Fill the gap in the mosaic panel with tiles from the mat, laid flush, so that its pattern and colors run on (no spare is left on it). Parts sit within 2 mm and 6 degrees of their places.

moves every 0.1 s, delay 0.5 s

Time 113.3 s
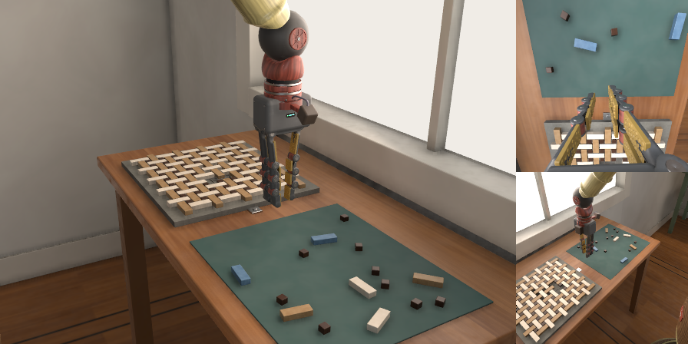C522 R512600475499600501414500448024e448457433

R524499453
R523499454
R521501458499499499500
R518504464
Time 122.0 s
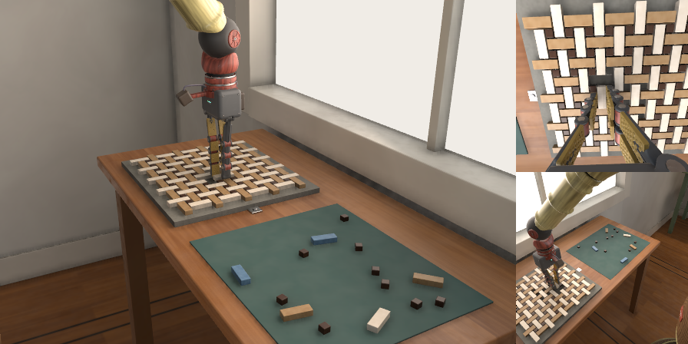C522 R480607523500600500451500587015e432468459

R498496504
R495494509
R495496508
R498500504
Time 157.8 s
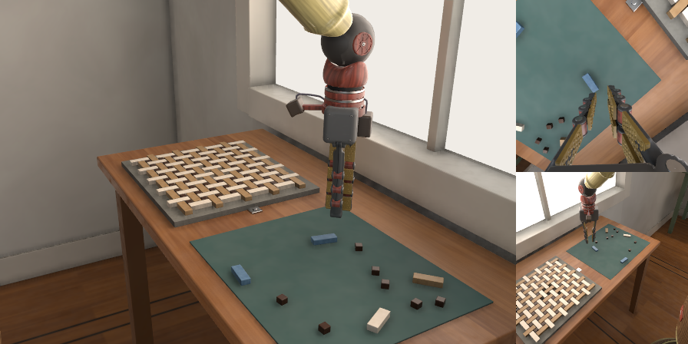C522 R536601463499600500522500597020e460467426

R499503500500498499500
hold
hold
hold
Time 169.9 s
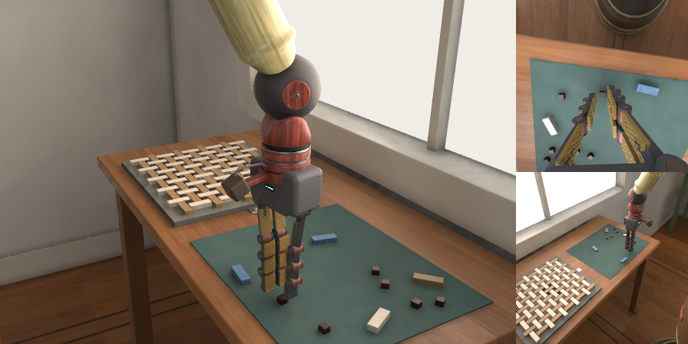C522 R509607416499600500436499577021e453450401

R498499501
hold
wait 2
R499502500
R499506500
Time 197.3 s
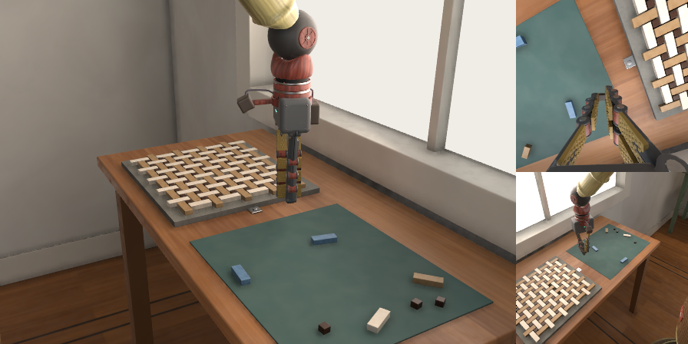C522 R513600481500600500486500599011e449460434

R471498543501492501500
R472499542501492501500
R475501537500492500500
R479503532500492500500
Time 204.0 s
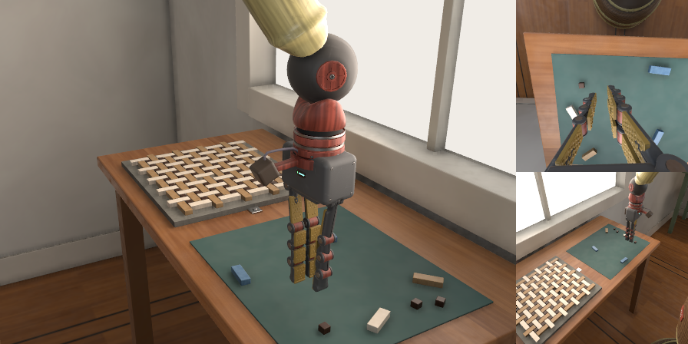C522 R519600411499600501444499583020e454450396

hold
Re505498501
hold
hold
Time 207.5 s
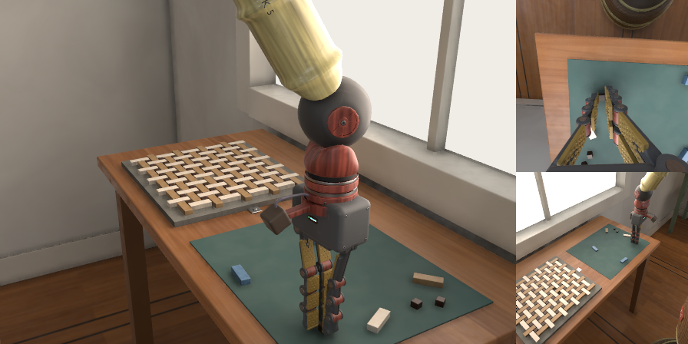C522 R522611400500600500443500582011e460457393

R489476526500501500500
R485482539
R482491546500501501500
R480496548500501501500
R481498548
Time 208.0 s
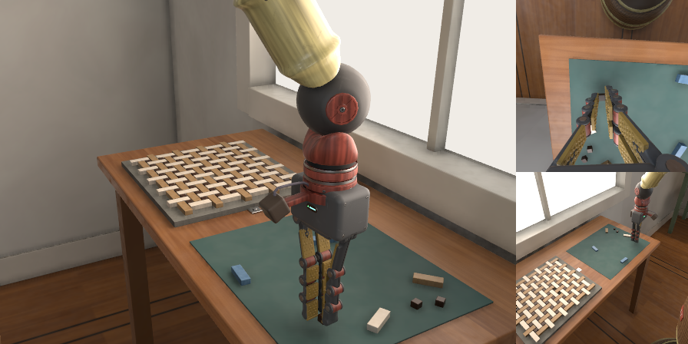C522 R522606401500600500443500582011e458454393

R480498548501501500500
R480498548
R480498549501501500500
R480499549
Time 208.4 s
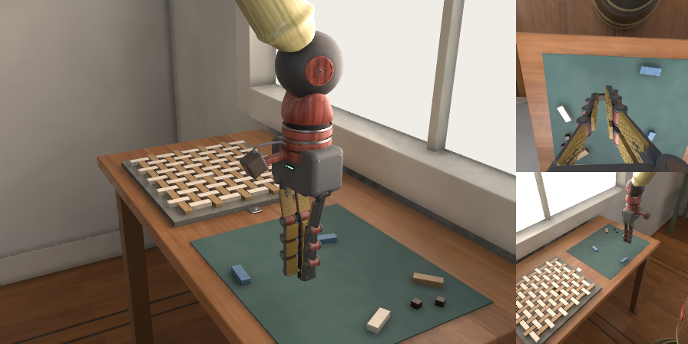C522 R516600416500600500444500583011e453448401

R480499549501501500500
R481498549
R481498549501501500500
R481498549
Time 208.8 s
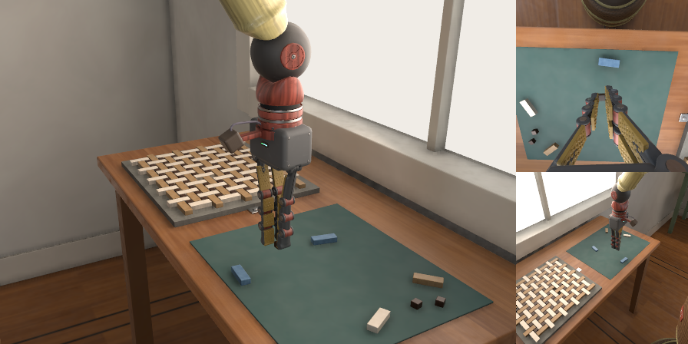C522 R507600439500600499445501584011e448447413

R481499548501501501500
R481498548
R481498548501501500500
R481498549
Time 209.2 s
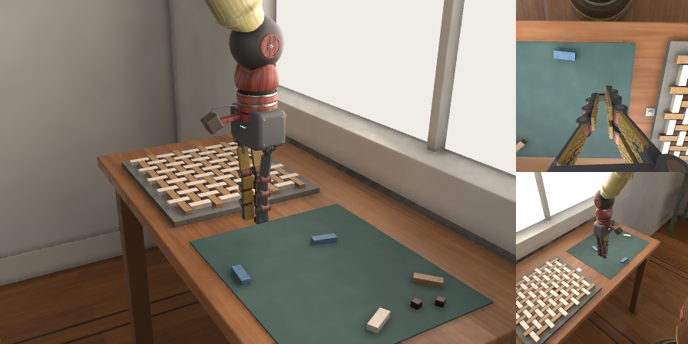C522 R500600458500600499446501584011e443448424

R481498548501501500500
R481498548501502500500
R481499548
R482500547
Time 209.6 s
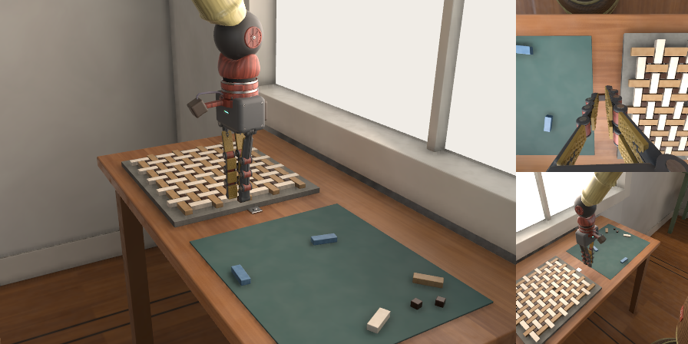C522 R492600479500600499447500585011e439451436

R484500542501501500500
R486502535
R490506526
R494508518501501501500
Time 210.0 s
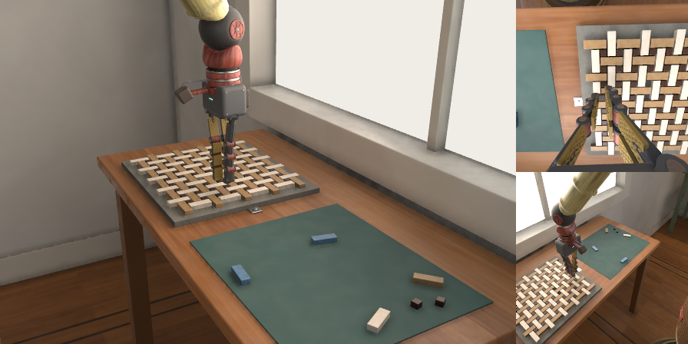C522 R484600501500600499449501586011e433455447

R496508508
R499506502
hold
R500499498
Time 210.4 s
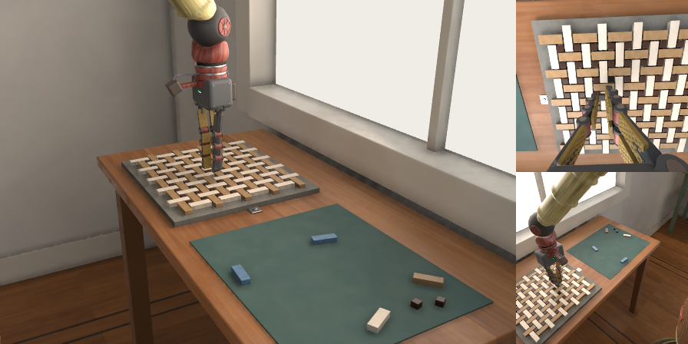C522 R476602521500600499450501587011e429461457

hold
hold
hold
hold
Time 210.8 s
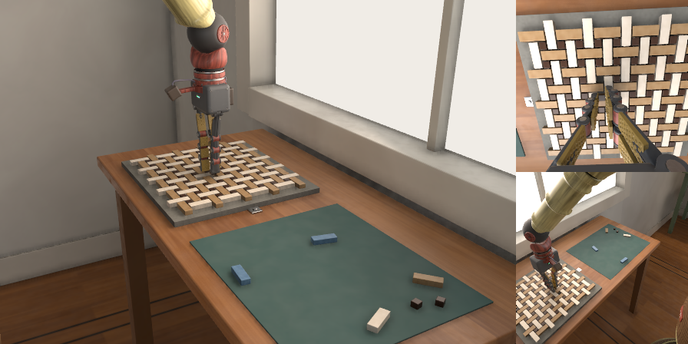C522 R474605525499600499451500587011e429465460

R501498498
R501498497
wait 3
R500501499
R500503499
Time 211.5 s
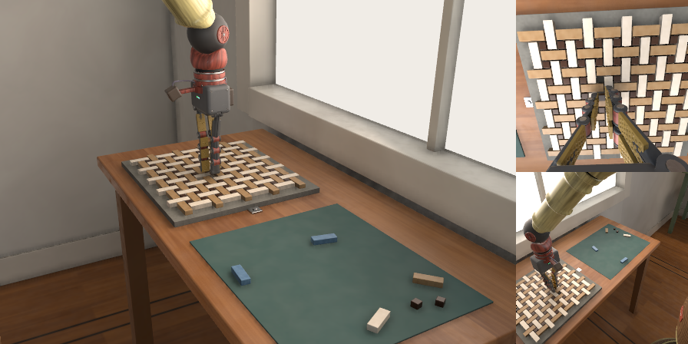C522 R475605525499600500451500587011e429465460

R500504499
R500502499500500499505
hold
hold
hold
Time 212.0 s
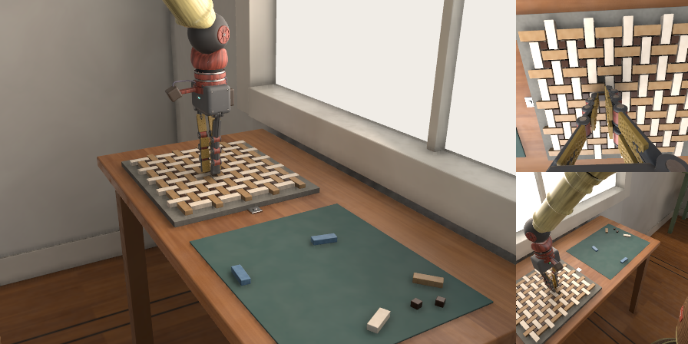C522 R475606525499600500451500587011e429466460

hold
hold
hold
hold
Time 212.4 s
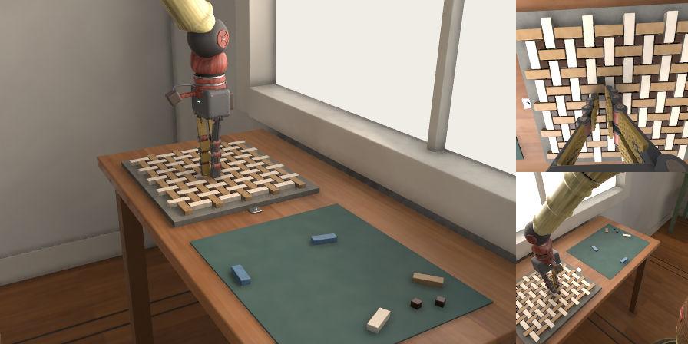C522 R475607525500600499451501587011e429467461

R498496503
R495494507
R496496506
R498500503
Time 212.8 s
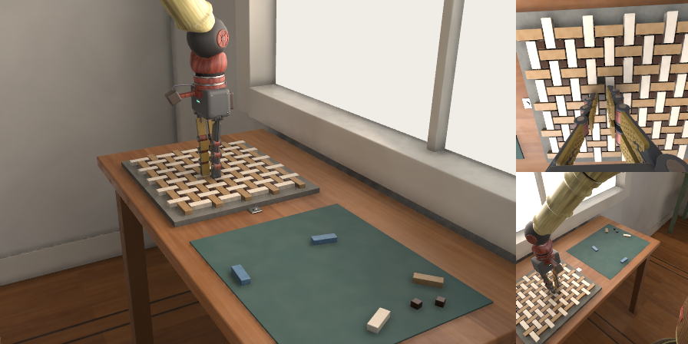C522 R475607525500600499451501587016e429467461

R499502500
R500501499
R500500499
hold
hold
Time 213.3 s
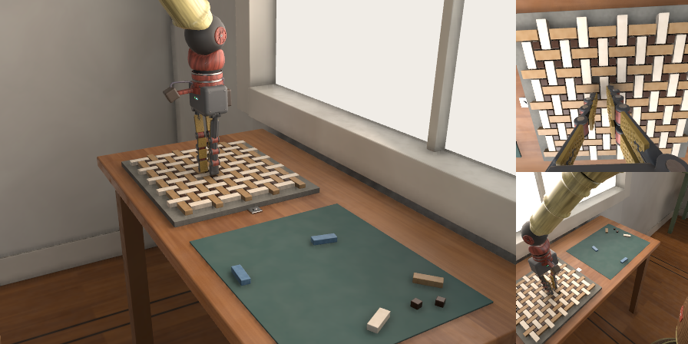C522 R473606527500600499451501587017e428467462

R501492497501500500504
R503484494
R511480483500499500500
R520483470500498500500
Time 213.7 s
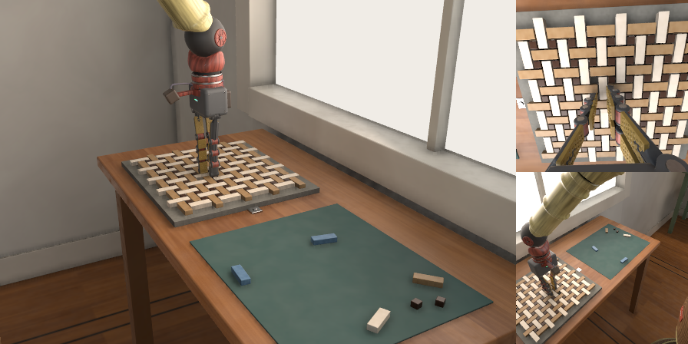C522 R473607527500600499451501587016e428468462

R527490461500498501500
R531495457500498501500
R532497455500498500500
R532498454499498499500
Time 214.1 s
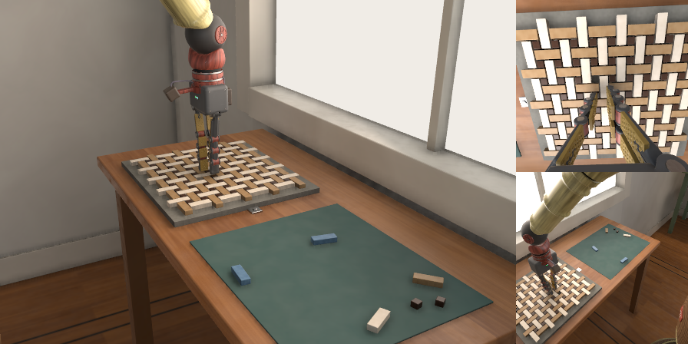C522 R474605527500600500451500587017e428465461

R532498454499497499500
R532498454
R532499455500498500500
R532498455500498500500
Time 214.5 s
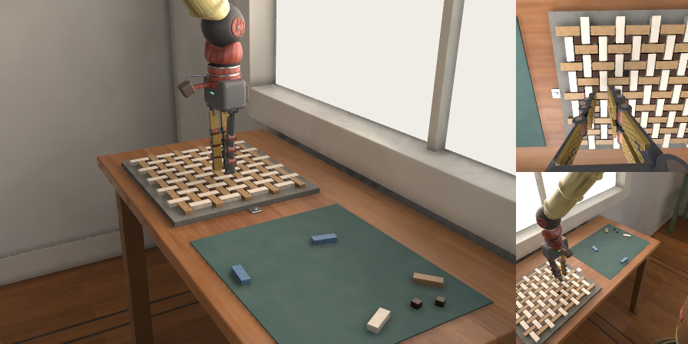C522 R485600512499600500448499586020e434460452

R532498455499498500500
R531498455499497499500
R531499455
R531498455499498499500
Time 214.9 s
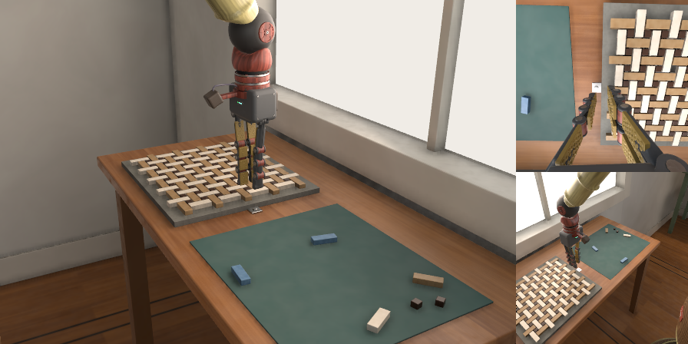C522 R499600492500600500445500584020e442458442

R532498455499498500500
R531498455499498500500
R530499456500498499500
R531498456500497499500
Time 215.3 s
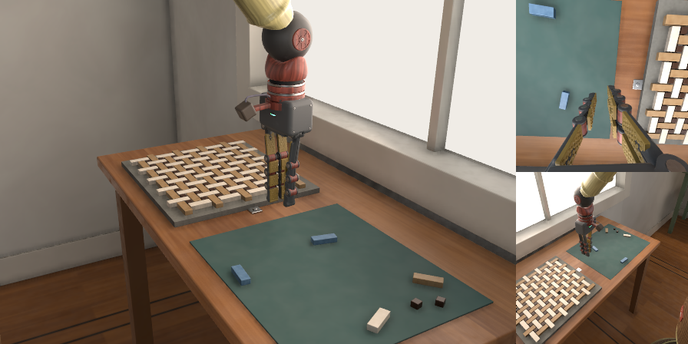C522 R511600476499600500443499582020e449458431

R530498456
R531497456499498499500
R530499456499498499500
R530499456499498499500
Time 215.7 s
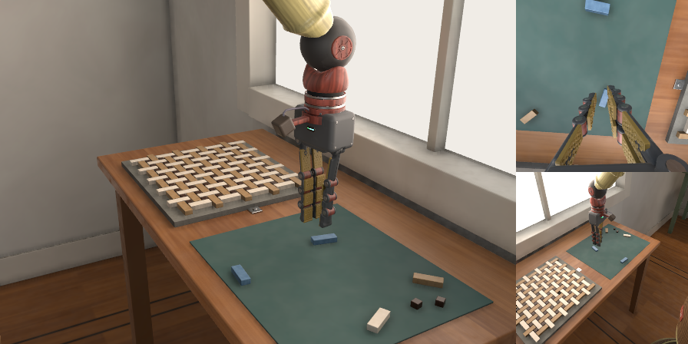C522 R527600454499600500440499580020e457460421

R527501461500498499500
R522504467500497499500
R516509476
R510512484499498500500
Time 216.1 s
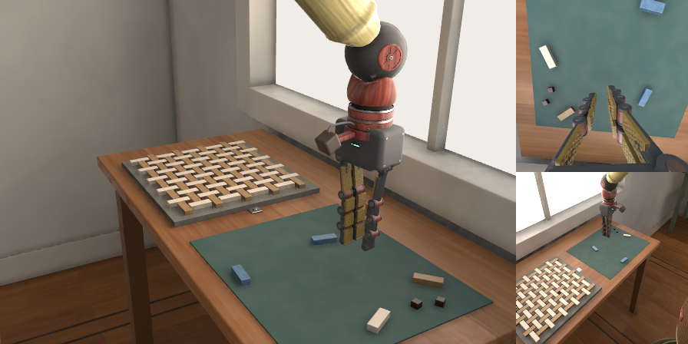C522 R540600437499600501438499578020e464463410

R504512492
R501508497
hold
R498499500500500499500
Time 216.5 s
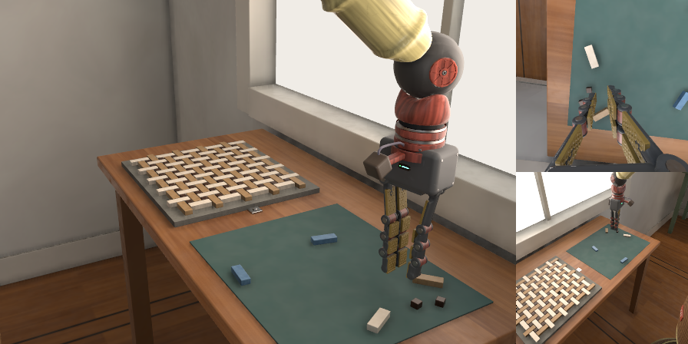C522 R554602418499600501434499575020e470470401

hold
hold
hold
hold
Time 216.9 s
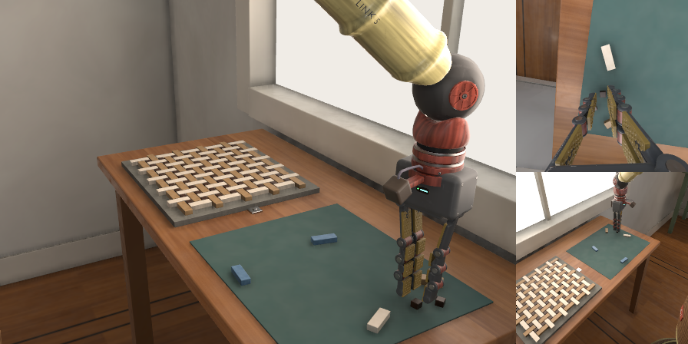C522 R557607413499600500433499574020e473475399

R498497502
hold
hold
hold
R498502499
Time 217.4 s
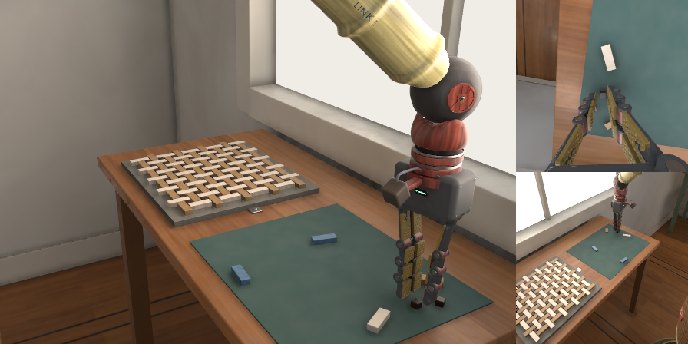C522 R557608413499600500433500574020e473475399

R498506499
R498507500
R499504500
R498501500
hold
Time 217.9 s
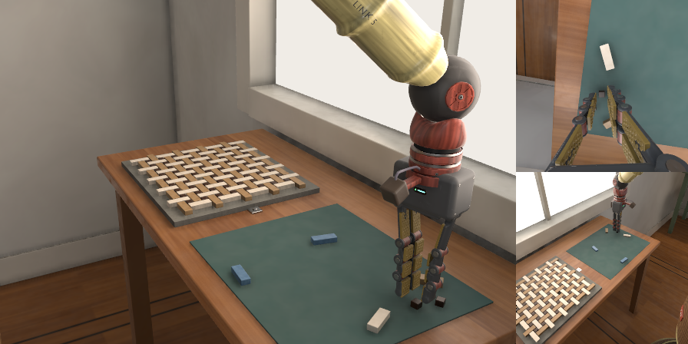C522 R557607414499600500433500574020e473475399

R499498500
hold
R499499500500499500489
hold
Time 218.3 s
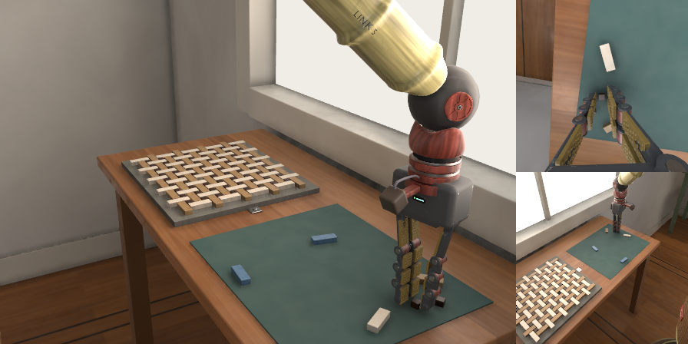C522 R557610414499600500433500574020e474477399

hold
hold
hold
hold
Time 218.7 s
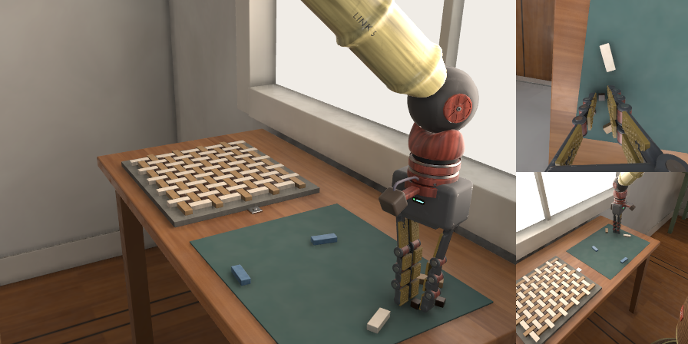C522 R557611414499600500433500574020e474477399

hold
hold
R498498500500500499497
hold
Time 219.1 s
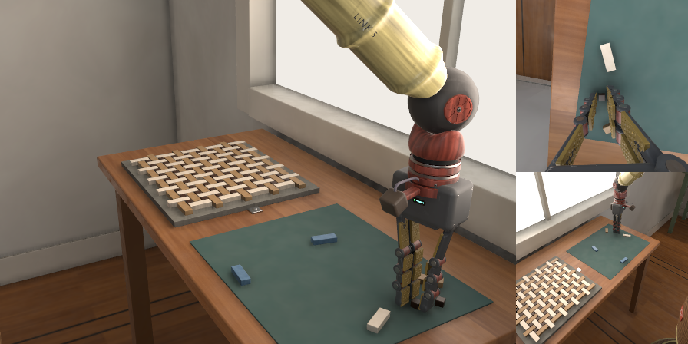C522 R557611414499600500432500574015e474477399

hold
hold
hold
hold
R498490500500501500500
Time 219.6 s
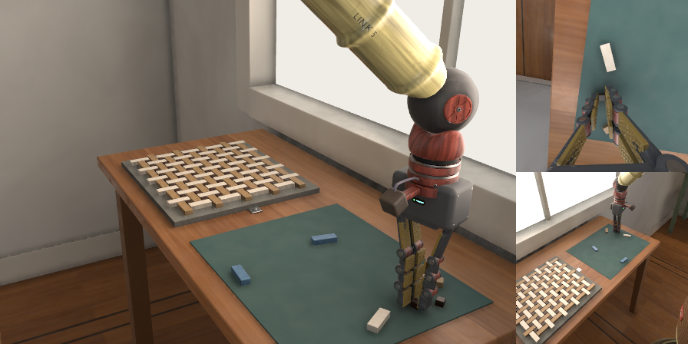C522 R557611414500600500432500574012e474477399

R497481502
R490474511500501500500
R480475521500501500500
R472481532500502500500
R467489540500502500500
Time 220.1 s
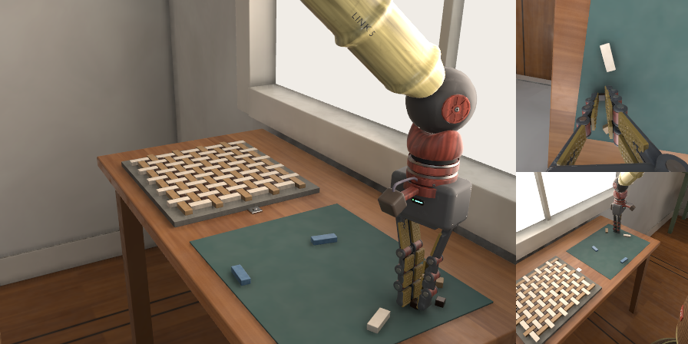C522 R557611414500600500432500574011e474477399

R465496543500502501500
R464498543500503501500
R464498542
R464498542500502500500
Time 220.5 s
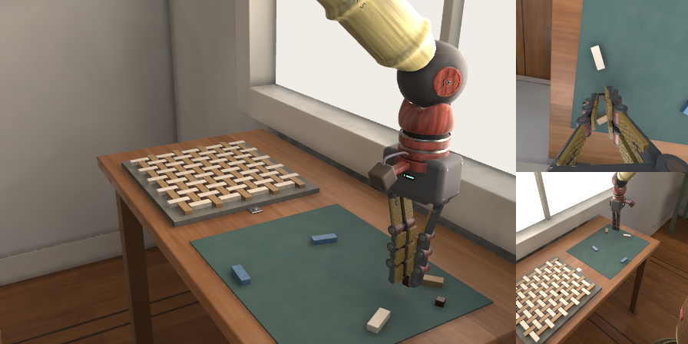C522 R553603418500600500434500575011e469469402

R464497542501502500500
R463498542501502501500
R464498542501502501500
R465498543500503500500
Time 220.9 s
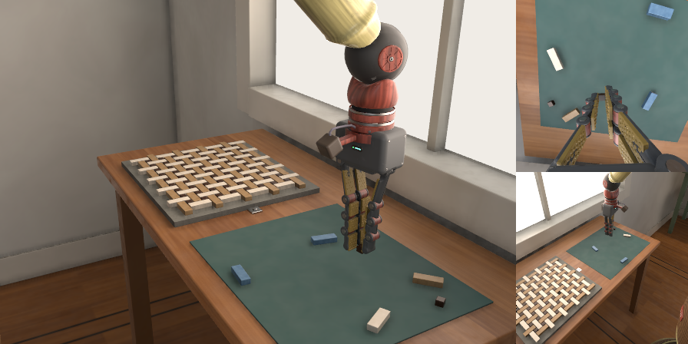C522 R538600436500600500437500577011e462462411

R463499543
R463498543501502501500
R464497542501502501500
R465498542501502500500
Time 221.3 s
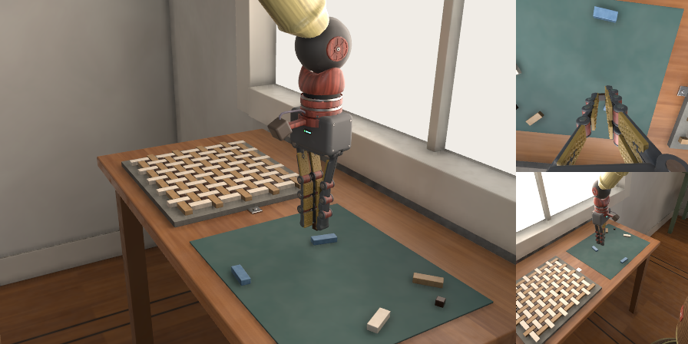C522 R522600454500600500439500579011e454457421

R464499542501502500500
R464498542501502501500
R465498542501503501500
R465498542
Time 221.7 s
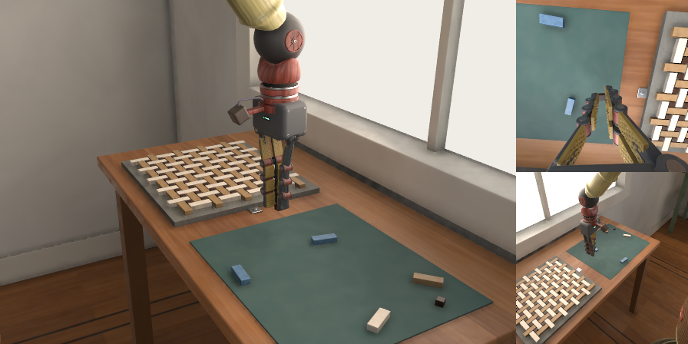C522 R507600473500600499442501581011e446455432

R465499541500502500500
R466499540500502500500
R470501536501502501500
R475503529501503501500
